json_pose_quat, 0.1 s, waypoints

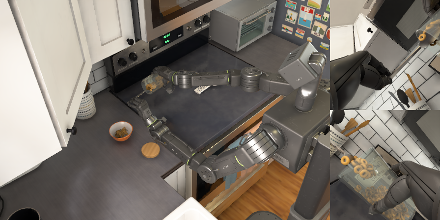R 756 113 188, 57 0 -82, 82 7 57, 76, tips 13 -6 104, 17 84 105, 3 82 107, -11 83 103, -23 89 85. L 715 303 193, 99 15 -2, -3 6 -100, 0, tips 13 -32 104, 18 -43 106, 3 -43 105, -10 -41 102, -23 -40 92. Camera -360 982 1293, 57 -46 -68, -66 -75 -4
{"right": {"position": [0.756, 0.113, 0.188], "rotation": [0.220, 0.651, 0.698, 0.202], "gripper": 0.076, "thumb": [0.013, -0.006, 0.104], "index": [0.017, 0.084, 0.105], "middle": [0.003, 0.082, 0.107], "ring": [-0.011, 0.083, 0.103], "little": [-0.023, 0.089, 0.085]}, "left": {"position": [0.715, 0.303, 0.193], "rotation": [0.544, -0.526, 0.482, -0.442], "gripper": 0.000, "thumb": [0.013, -0.032, 0.104], "index": [0.018, -0.043, 0.106], "middle": [0.003, -0.043, 0.105], "ring": [-0.010, -0.041, 0.102], "little": [-0.023, -0.040, 0.092]}}

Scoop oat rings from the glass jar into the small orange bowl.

{"right": {"position": [0.757, 0.112, 0.189], "gripper": 0.061, "thumb": [0.015, 0.044, 0.100], "index": [0.017, 0.058, 0.107], "middle": [0.003, 0.058, 0.103], "ring": [-0.011, 0.080, 0.104]}, "left": {"position": [0.711, 0.359, 0.193], "rotation": [0.549, -0.522, 0.486, -0.436], "thumb": [0.015, -0.057, 0.093], "index": [0.015, -0.023, 0.096], "middle": [0.003, -0.040, 0.103], "ring": [-0.009, -0.035, 0.099]}}
